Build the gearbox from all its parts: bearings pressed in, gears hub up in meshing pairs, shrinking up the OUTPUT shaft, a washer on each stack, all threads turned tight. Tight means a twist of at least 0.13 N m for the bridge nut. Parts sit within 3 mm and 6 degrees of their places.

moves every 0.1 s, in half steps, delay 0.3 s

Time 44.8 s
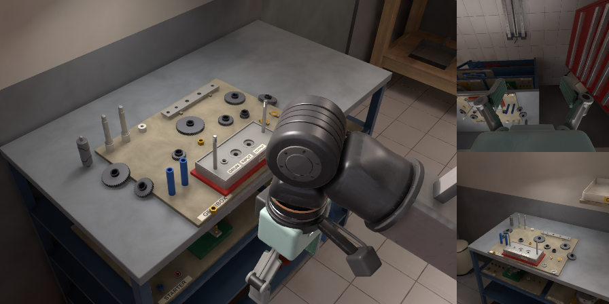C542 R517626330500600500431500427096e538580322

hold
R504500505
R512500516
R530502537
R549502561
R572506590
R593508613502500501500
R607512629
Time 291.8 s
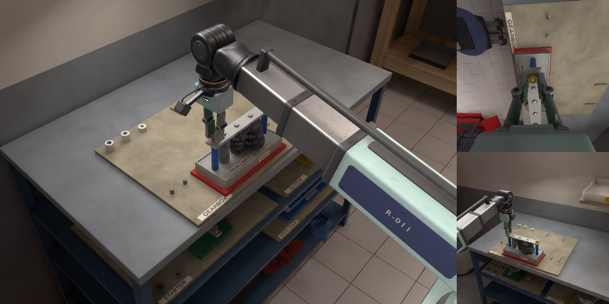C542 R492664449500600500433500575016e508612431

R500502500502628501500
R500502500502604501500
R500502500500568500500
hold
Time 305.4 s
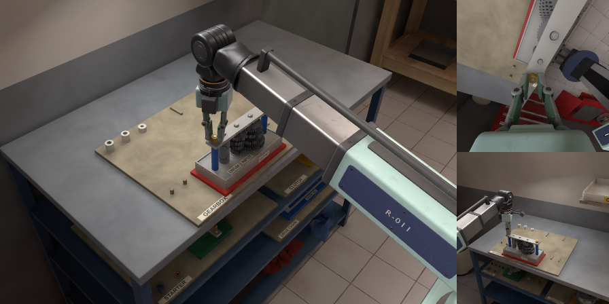C542 R492664449500600500594500467016e509612431

R500500500500644500500
R500500500500644500500
R500500500500644500500
R500500500500644500500
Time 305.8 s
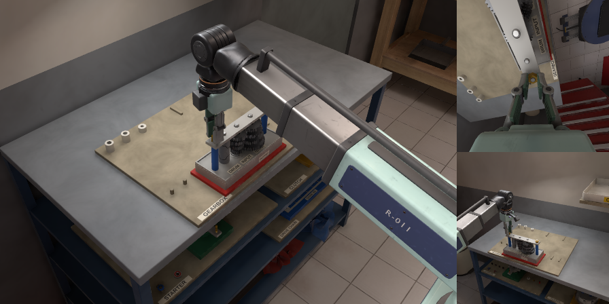C542 R492664449500600500544500410016e508612431

R500500500502644501500
R500500500502644501500
R500500500500644500500
R500500500500644500500
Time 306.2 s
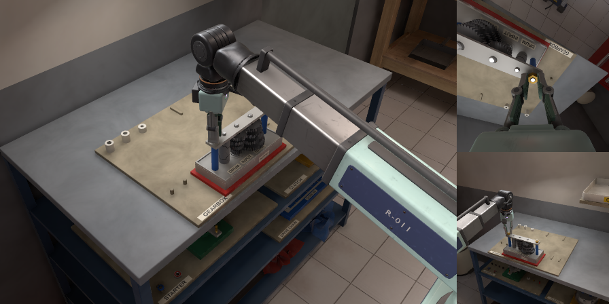C542 R492664449500600500467500406016e508612432

R500500500500644500500
R500500500500646500500
R500500500500646500500
R500500500500644500500
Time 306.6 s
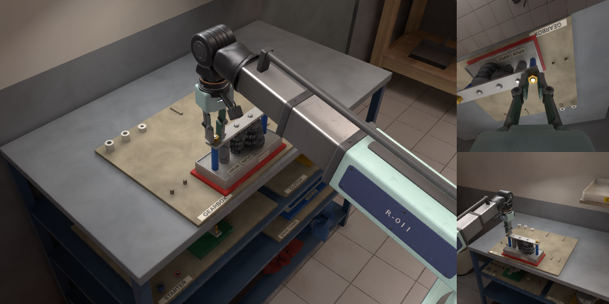C542 R492664449500600500409500458016e509612431

R500500500500644500500
R500500500500644500500
R500500500500644500500
R500500500500644500500
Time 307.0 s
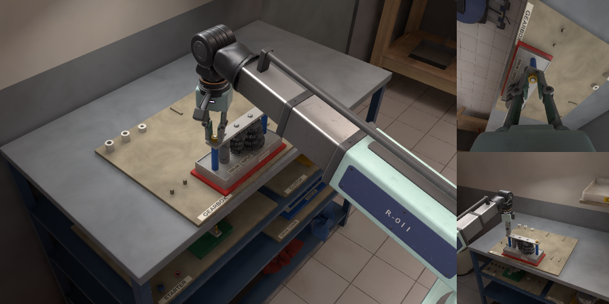C542 R492664449500600500407500536016e509612431

R500500500500644500500
R500500500500644500500
R500500500500642500500
R500500500500626500500
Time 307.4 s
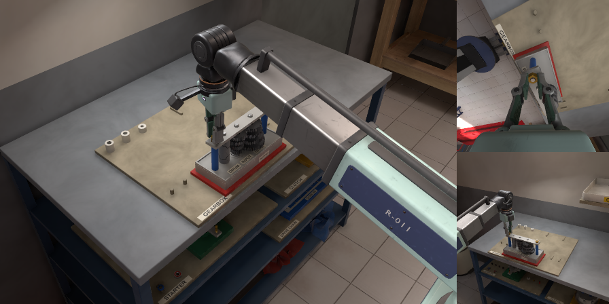C542 R492664449500600500460500592016e509612432

R500500500500602500500
R500500500500566500500
hold
hold
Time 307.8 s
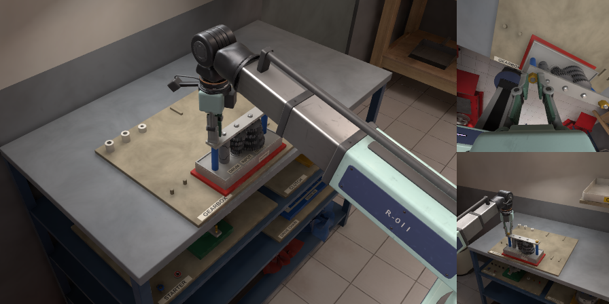C542 R492664449500600500533500594016e509612431

hold
hold
hold
R500500500500500500510
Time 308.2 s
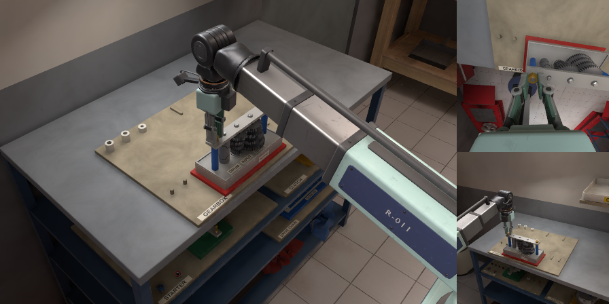C542 R492664449500600500553500585016e509612431

R500500500500500500508
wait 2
R500500500500488500500
R500500500500464500500
R500500500500432500500
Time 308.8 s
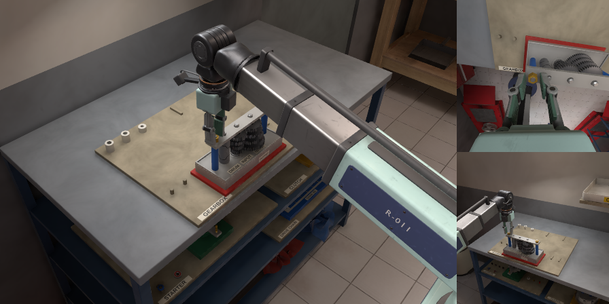C542 R492664449500600500553500585026e509612431

R500500500500398500500
R500500500500376500500
R500500500500364500500
R500500500500358500500
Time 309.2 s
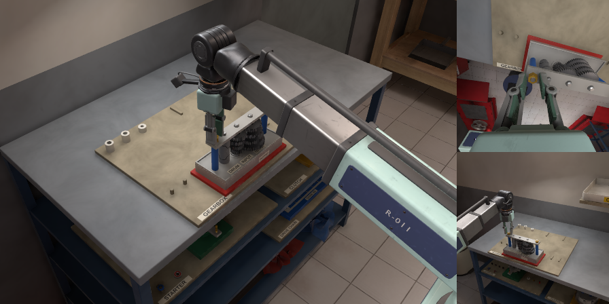C542 R492664449500600500538500592024e509612431

R500500500500356500500
R500500500500356500500
R500500500500356500500
R500500500500356500500
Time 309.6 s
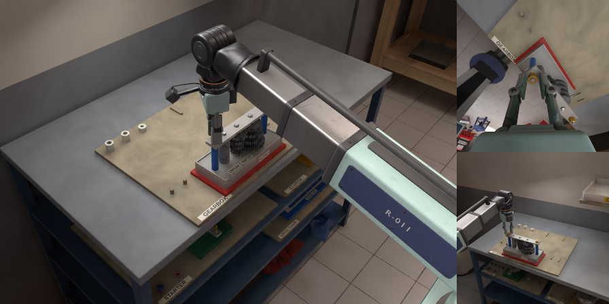C542 R492664449500600500469500595024e509612431

R500500500500356500500
R500500500500356500500
R500500500500356500500
R500500500500356500500
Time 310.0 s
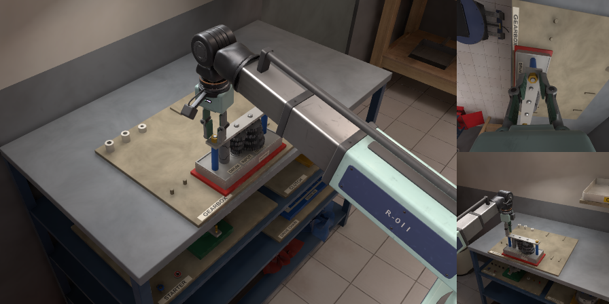C542 R492664449500600500410500544024e509612431

R500500500500356500500
R500500500500356500500
R500500500500354500500
R500500500501354498500
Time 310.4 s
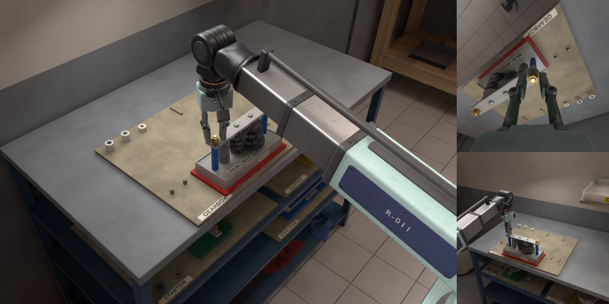C542 R492664449500600500406500466024e509612431

R500500500501356498500
R500500500500356500500
R500500500500356500500
R500500500500356500500
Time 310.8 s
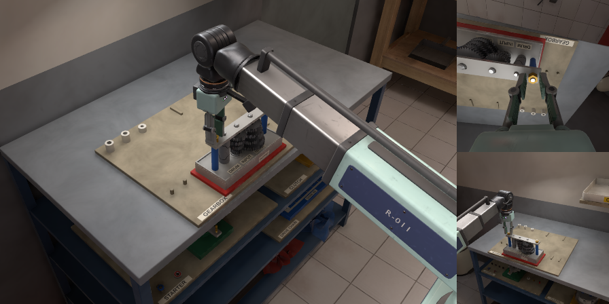C542 R492664449500600500459500409024e509612431

R500500500500356500500
R500500500500356500500
R500500500500356500500
R500500500500366500500
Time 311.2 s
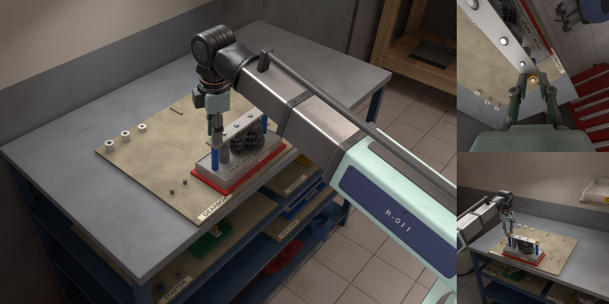C542 R492664449500600500537500407024e509612431

R500500500500386500500
R500500500500416500500
R500500500500450500500
hold
